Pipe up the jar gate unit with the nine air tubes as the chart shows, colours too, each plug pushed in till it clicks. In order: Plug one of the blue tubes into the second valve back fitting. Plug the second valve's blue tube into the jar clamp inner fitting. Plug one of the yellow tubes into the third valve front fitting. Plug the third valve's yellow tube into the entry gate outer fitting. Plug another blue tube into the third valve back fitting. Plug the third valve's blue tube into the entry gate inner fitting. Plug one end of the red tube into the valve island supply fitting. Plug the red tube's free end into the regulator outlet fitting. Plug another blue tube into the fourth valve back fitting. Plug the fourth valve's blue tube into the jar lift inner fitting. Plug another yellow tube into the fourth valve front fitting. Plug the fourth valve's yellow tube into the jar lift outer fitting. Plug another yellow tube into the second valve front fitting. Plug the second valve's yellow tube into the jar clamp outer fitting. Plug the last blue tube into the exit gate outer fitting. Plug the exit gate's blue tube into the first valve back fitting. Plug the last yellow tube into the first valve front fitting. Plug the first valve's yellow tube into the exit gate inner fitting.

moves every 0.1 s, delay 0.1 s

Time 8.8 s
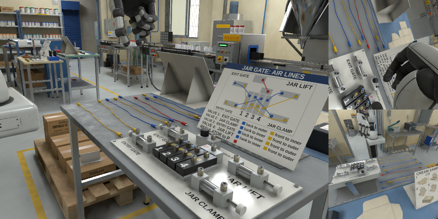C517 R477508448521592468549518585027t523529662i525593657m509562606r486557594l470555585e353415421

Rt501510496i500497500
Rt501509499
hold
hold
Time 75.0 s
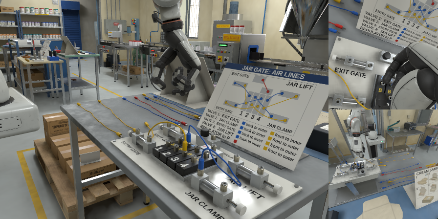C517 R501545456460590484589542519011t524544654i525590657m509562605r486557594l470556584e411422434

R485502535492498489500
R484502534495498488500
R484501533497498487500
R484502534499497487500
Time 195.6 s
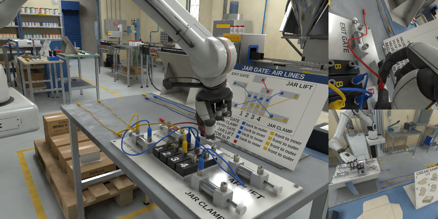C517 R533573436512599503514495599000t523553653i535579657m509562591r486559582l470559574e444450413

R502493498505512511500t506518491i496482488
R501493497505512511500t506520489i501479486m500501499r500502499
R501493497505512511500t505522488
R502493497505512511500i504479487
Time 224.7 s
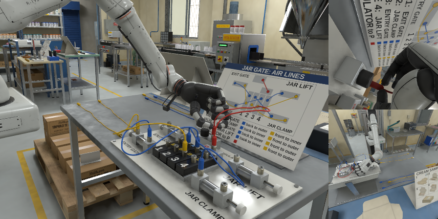C517 R542572449515540409598507520001t524550655i525583657m509562605r486557593l470555585e441461464

Rt500503500i501495500
Rt500499500i500499500
Rt501506497i501493496m500500499r500501498l500500498
R499499499t502514493i502487492m500500496r500500496l501500496
Rt503521489i504480488m500500495r500500496
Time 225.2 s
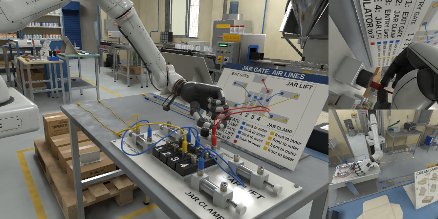C517 R542571449515540409598507520000t524552654i526579656m509562604r486557592l470555584e441461464

Rm500500495r500500496l501501496
Rt503521489i504480488m500500496r500500496l501501496
Rm500500496r499500496
Rt503522488i504479487m500500496r499501496l500501497
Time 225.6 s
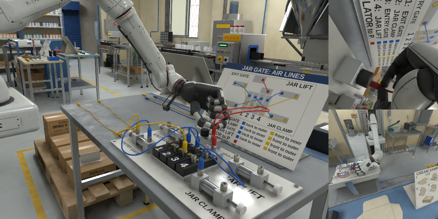C517 R542571449515540409598507520000t525553654i527577656m509562598r486557587l471556579e441461464

Ri504479487m500500496r500501496l500501497
Rt503522488m500500496r500501496l500501497
R499501500m500500496r500501497l500501497
R498502500
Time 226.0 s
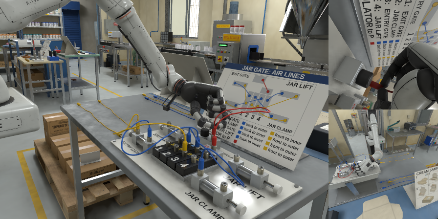C517 R542571449515540409598507520000t525554654i526577656m509562592r486558582l470558575e441461464

R498504500m500502498r499502498l500501498
R498506499
R497508499
R497510499t504523488m500501499r500502499l500501500
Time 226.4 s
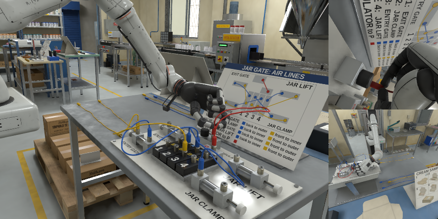C517 R542572449516539409598507520000t524554654i526577656m509564590r486560580l469559572e441462464

R497510499
hold
hold
hold
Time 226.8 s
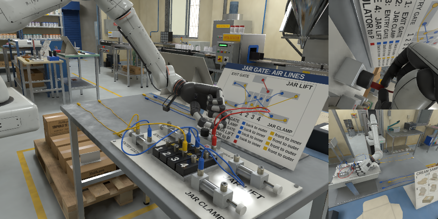C517 R543572449516540410598506520000t523554654i526578656m509564589r486561579l468560572e441462465

R497507498500500500500t504520489i504481488m500499501r500500501l501499501
R498504498t503508495i502493495m500497505r500498506l501498505
R498502498t502495499i499507499m500499509r500496512l501497509
R498501499t501490500i498512500m500499509r500499508l501497509
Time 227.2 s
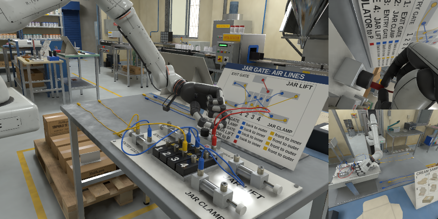C517 R543572449516540410598505520000t523553654i527578656m509562592r486559583l469558576e441462464

R498499503t501489502i498512501r500500503
R498495508t500493501m500500503r500500503l501499503
R496489515t500498500i500501500m500500503
R495483521501499500500t500501500m500500503
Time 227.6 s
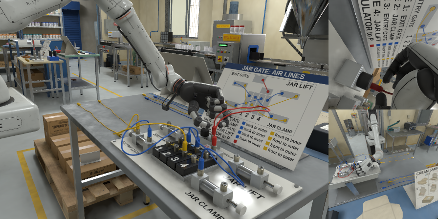C517 R542571452516540410598506520013t524543655i525591656m509562600r486558591l470555584e441462465

R495476521507495500500i500499500m499500503r500499502l500500501
R495473516513492500500m499500503
R496471509516492500500m500500503
R497473503518493501500
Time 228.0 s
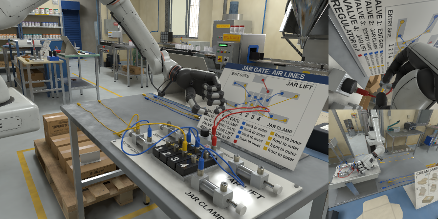C517 R541562461524550417596503529011t524544655i525590656m509562604r486557594l470555585e434452464

R499475493519494502500
R499479484519495503500
R499484478519496503500
R499488476519497504500
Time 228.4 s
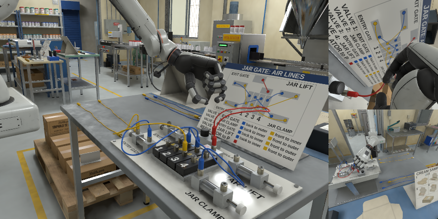C517 R540553458529571436593496537011t524544655i525590656m509562605r486557594l470555585e425436452

R499492474519497505500
R500494474519498505500
R499495473518498505500
R499496473518498506500
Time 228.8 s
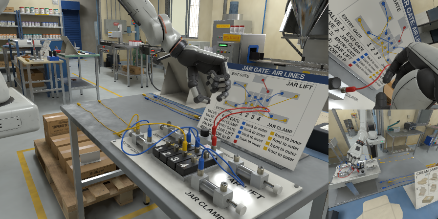C517 R540551449526587459592491539011t524544655i525590656m509562605r486557594l470555585e420428439

R500497473518498507500
R500498473518498507500
R500498473518498507500
R500498473518498508500
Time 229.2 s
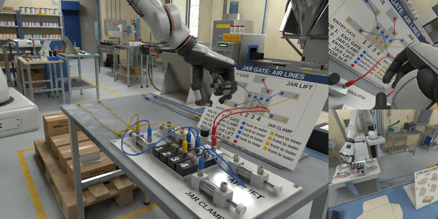C517 R539551440518597484591490540011t524544655i525590656m509562605r486557594l470555585e419426429

R499499472517498509500
R499501471516498509500
R500503471516498510500
R500505470516498511500
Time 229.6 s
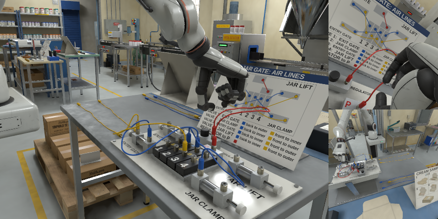C517 R538551429505599509591491541011t524544655i525590656m509562605r486557594l470555585e423429418

R500510470515498511500
R499516470515497511500
R499527475513498511500
R500535480510498510500
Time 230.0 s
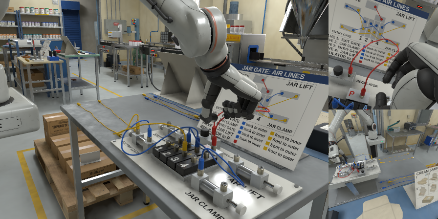C517 R537557418489594532590497543011t524544655i525590656m509562605r486557594l470555585e433439407

R500536489
R499529496502500501500
R498515501
R499504500499501499500
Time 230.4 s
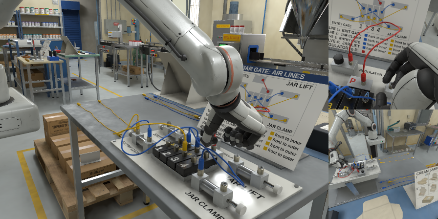C517 R537571414481590539590500544011t524544655i525590656m509562605r486557594l470555585e443453399

hold
hold
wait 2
R499498501
R499498502
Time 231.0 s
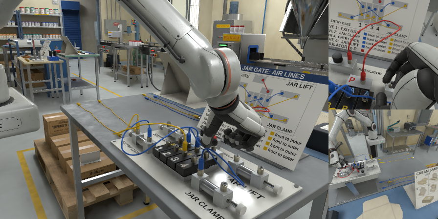C517 R537571414482591538590500544011t524544655i525590656m509562605r486557594l470555585e443453399

hold
hold
hold
R496510502
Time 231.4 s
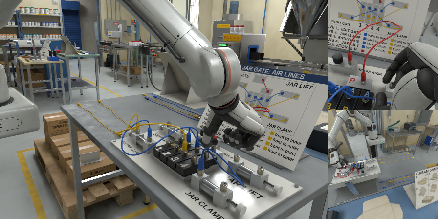C517 R537571415482591538590500544011t524544655i525590656m509562605r486557594l470555585e443453400

R493521504
R493524504
R494520503
R495516503
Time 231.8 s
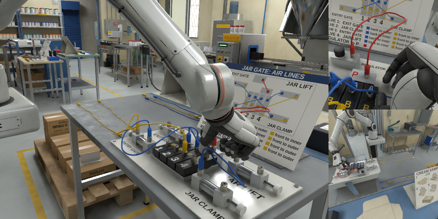C517 R535579416482591538590500544011t524544655i525590656m509562605r486557594l470555585e444456399

R496512503
R498505501
R498501500
hold
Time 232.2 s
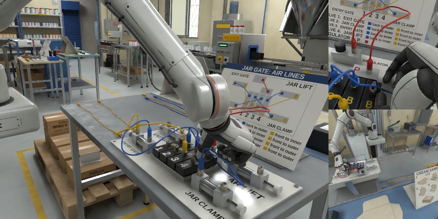C517 R534583417482591538590499544011t524544655i525590656m509562605r486557594l470555585e445458399

hold
Rt500505500i500495501
hold
R498500501i501495500
Rt500502499i501494499
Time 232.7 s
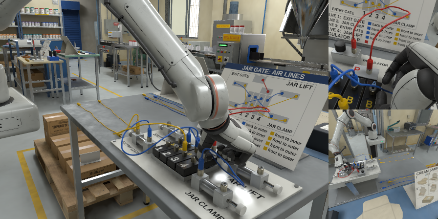C517 R534583417482591538590499544006t524547655i525587657m509562605r486557594l470555585e445458399

Rt500502500i501494500
R499500500t500502500i500495500
Rt500503500i500495500
Rt500504500i501494500
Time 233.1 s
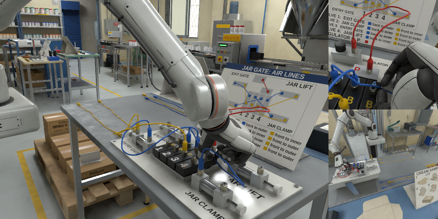C517 R534583417482591538590499543000t524550655i526581657m509562605r486557594l470555585e445458399

Rt500504500i501494500
Rt500504500
R498498500t500504500i501494498
R497494499t500505499
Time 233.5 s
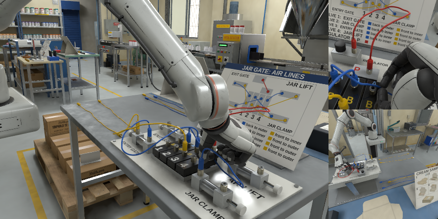C517 R534583417482591538590499544000t525554655i527575658m509561605r486557594l470555585e445458399

R496491498t500505499
R496489498t500504498m500500499l501500499
R494491497t501510495i502490494m500500496r500501497l501501497
R492495495t502515492i503485490m500499495r500500496l501501496
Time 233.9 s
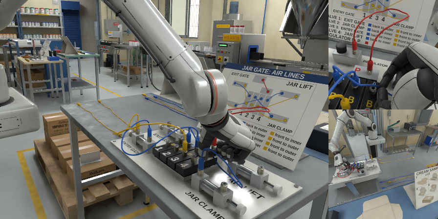C517 R533580416482591538590500544000t525555656i527574658m509562605r486557594l470555585e444455399

R490498493t502516491i503484489m500500495r500500496l501501496
R489498492m500500495r500500496l501501496
R490500491m500500496r500500496l501501497
R490503491m500500496r500501496l500501497
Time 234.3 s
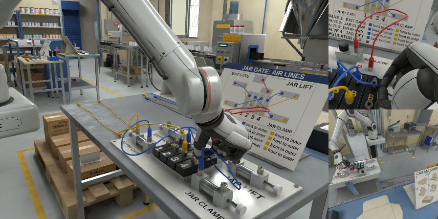C517 R529579413482591538590500543000t525556655i527573657m509562599r486557589l470557580e442453398

R490506492m500500496r499501496l500500497
R490506492m500500496r499501496l500501497
R492505493m500500496r499501496l500501497
Rm500501497l500501497
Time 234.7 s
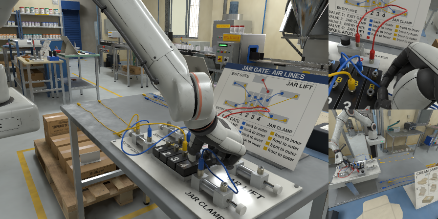C517 R525581410482591538590500543000t525556655i527573657m510562593r486558583l470558576e441453395

R498500500m500501497r500502498l500501498
Rm500502498r500502498
R499499500
Rr499502499
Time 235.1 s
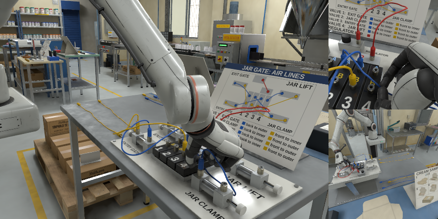C517 R524582409482591538590500544000t525556655i527573657m510563589r486560580l469559573e441453395

Rt502513493i503487492m500500501r500501500
R499498500t501503496i501499496m500500503r500497503l501498505
R499497500t500492499i499511499m499498509r500497509l502496507
Rt500488500i498515500m499498514l501498506
R499496500t500487502i498515501r500499505l500499503
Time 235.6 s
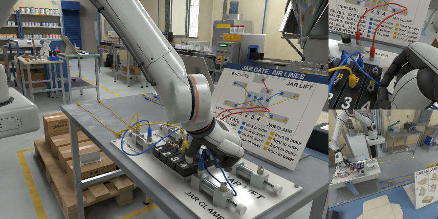C517 R524582409482591538590500544000t525552653i526580656m509562596r486557586l470556578e441453395

R499494501t500493501i499507500m500500507r500500503l500500502
R499485501t500498500i500501500r500500503l500500502
R499472501499500500500r500500503l501500502
R499459503497498500500t500501500r500500503l501500502
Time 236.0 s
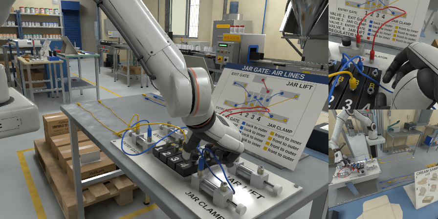C517 R524577409482591538590500543012t525543655i525590657m509561605r486557591l469556581e440451395

R498450509494496501500r500500503l500500502
R498449519490494502500l500500502
R498453531488492503500
R498464544487490504500
